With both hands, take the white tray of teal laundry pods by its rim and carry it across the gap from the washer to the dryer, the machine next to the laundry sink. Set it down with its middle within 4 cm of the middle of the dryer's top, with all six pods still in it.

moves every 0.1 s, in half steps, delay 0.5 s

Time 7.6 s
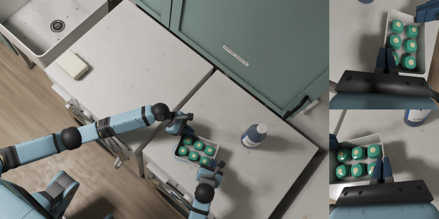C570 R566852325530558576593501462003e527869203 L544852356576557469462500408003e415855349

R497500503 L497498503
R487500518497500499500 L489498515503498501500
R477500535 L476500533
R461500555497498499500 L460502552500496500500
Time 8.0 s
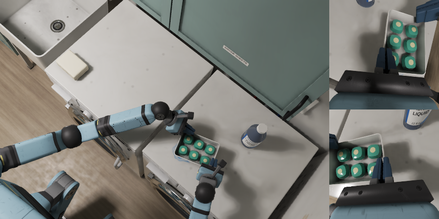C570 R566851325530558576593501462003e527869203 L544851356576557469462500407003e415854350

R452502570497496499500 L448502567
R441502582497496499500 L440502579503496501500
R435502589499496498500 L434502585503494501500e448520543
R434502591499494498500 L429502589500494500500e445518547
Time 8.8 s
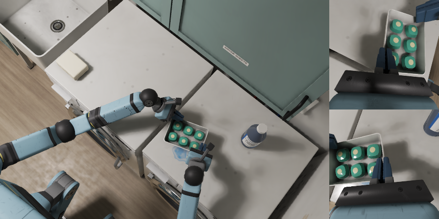C570 R552852346528558576594500465003e524871223 L528852376577558472465500406003e404860360

R434504591499496498500 L431504588502494499500e453502533
R432504592500494500500 L431504588501494502500e455498532
R433504594 L432504590501494502500e457496533
R435504593497496499500 L432504590500494500500e458494531
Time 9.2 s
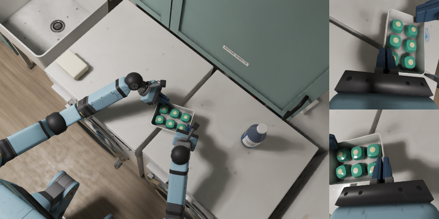C570 R538853366525558577595500469003e519871242 L513852396578558475469500405003e393863368

R432504592499494498500e468464574 L431504588500494500500e459492528
R432504592499494498500e481450569 L430502587503494501500e462488529
R434502591e486440570 L431502588501494502500e464484529
R434502591498496501500e482430571 L433502588500494500500e468480527
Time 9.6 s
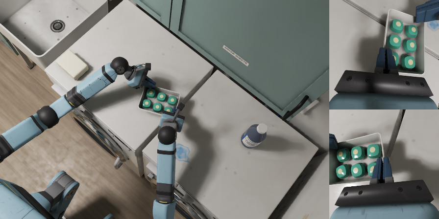C570 R523854387522558578596500473003e510868260 L498853416579558478472500404003e382863376

R434504591500494500500e471430571 L433504588500494500500e469478527
R437508586e462430570 L435508583501494502500e473478525
R442514578499496498500e458434565 L441516576501494502500e478480521
R456524559e461450549 L456524558e486484514
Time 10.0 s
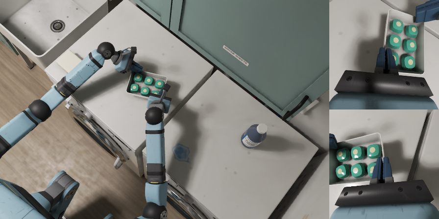C570 R509855408520558579597500476003e505858276 L482854435579558480476500403003e374861382

R472532539e468468534 L471532537e490494506
R487532518498498501500e484482515 L487532518
R498524505e496492506 L498526505
R501514502 L502518499502498499500
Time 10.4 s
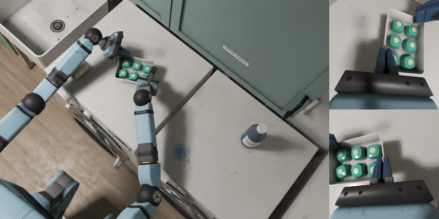C570 R495857427517558580598500480003e497843291 L468857453580557483479500402003e368856387

hold
L501506502
hold
R500502500504500499521 L503506501499498498521
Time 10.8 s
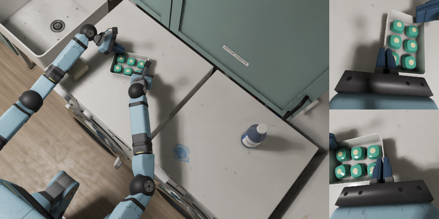C570 R491863432515559579598501481003e493838296 L464862458580558483480500402003e367855388

hold
hold
hold
R502494499 L498494501
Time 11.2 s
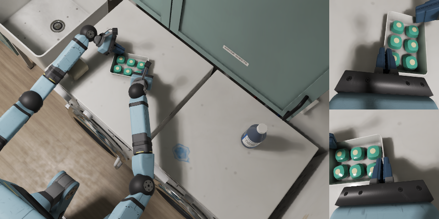C570 R491864432515559579598500481003e492838296 L464863458580558484480500402003e367856388

R500476496 L494476502
R501456487 L488456507
R506438466 L470440518
R511432444500500500540 L453432529500500500540
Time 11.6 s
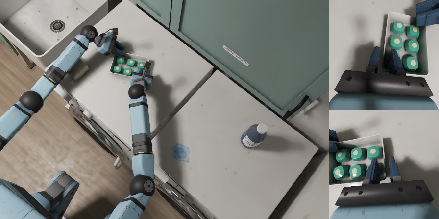C570 R491864432516558580598500481024e493839295 L464864459580557484481500402024e367856388

R515438432500500500540 L441436537500500500540
R514450430500500500540 L440448540500500500540
R512466446498500501532 L455464532500502500540
R508478465 L471478520500502500521
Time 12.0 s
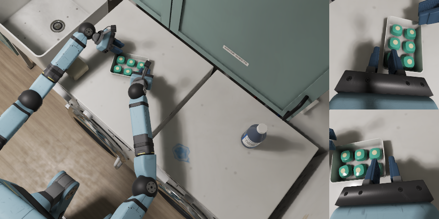C570 R492855428516558580598500481024e498838292 L461855461580557484481500402024e365853390

R504490483 L486490509
L495498504
hold
hold
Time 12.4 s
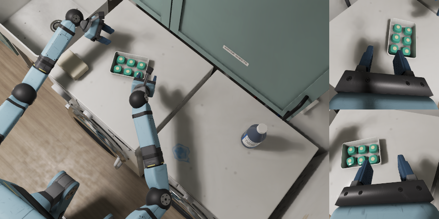C570 R495843414516558580598500481070e511838282 L448843469580557484480500402070e361847395

hold
hold
hold
hold
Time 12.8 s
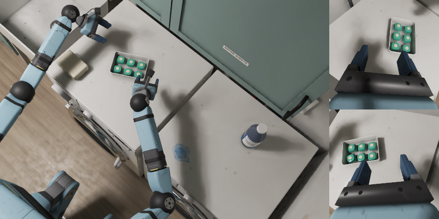C570 R495843412516558580598500481070e513838281 L447842470580557484480500402070e360846395

hold
hold
hold
hold
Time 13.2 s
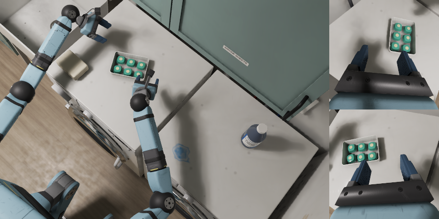C570 R495842412516558580598500481070e513838281 L447842470580557484480500402070e360846395

hold
hold
hold
hold
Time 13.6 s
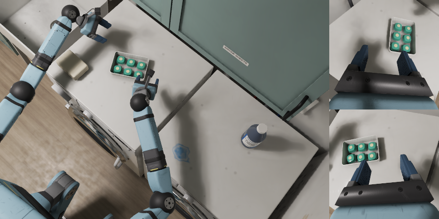C570 R495842412516558580598500481070e513838281 L447842470580557484480500402070e360846395

done
